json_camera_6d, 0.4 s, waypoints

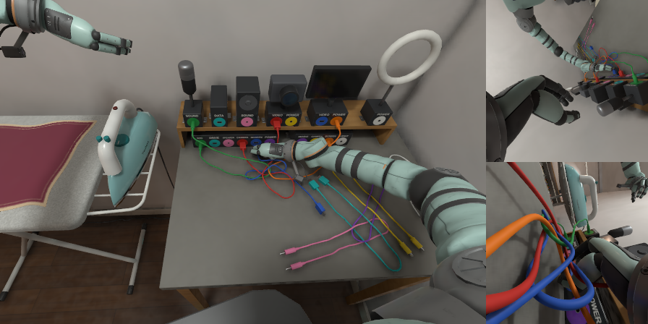R 45 -26 776, -41 7 91, -89 -26 -38, 0, tips 14 31 90, 16 45 93, 6 37 56. L -244 -231 458, 43 -23 87, -85 -44 31, 20, tips 13 -23 105, 18 -55 105, 4 -56 105. Base. Head -19 46. Camera 607, 3 -61 -79
{"right": {"position": [0.045, -0.026, 0.776], "rotation": [-0.207, 0.963, -0.171, -0.890, -0.258, -0.375], "gripper": 0.000, "thumb": [0.014, 0.031, 0.090], "index": [0.016, 0.045, 0.093], "middle": [0.006, 0.037, 0.056]}, "left": {"position": [-0.244, -0.231, 0.458], "rotation": [-0.313, 0.869, 0.382, -0.845, -0.439, 0.305], "gripper": 0.020, "thumb": [0.013, -0.023, 0.105], "index": [0.018, -0.055, 0.105], "middle": [0.004, -0.056, 0.105]}, "base": [0.000, 0.000, 0.000], "head": [-0.332, 0.811]}

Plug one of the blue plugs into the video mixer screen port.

{"right": {"position": [0.045, -0.034, 0.778], "rotation": [-0.208, 0.964, -0.168, -0.888, -0.258, -0.381], "gripper": 0.000, "thumb": [0.015, 0.034, 0.089], "index": [0.016, 0.042, 0.090], "middle": [0.006, 0.037, 0.056]}, "left": {"position": [-0.244, -0.231, 0.458], "rotation": [-0.308, 0.873, 0.377, -0.851, -0.430, 0.302], "gripper": 0.020, "thumb": [0.013, -0.023, 0.105], "index": [0.018, -0.056, 0.106], "middle": [0.004, -0.056, 0.105]}, "base": [0.000, 0.000, 0.000], "head": [-0.332, 0.811]}
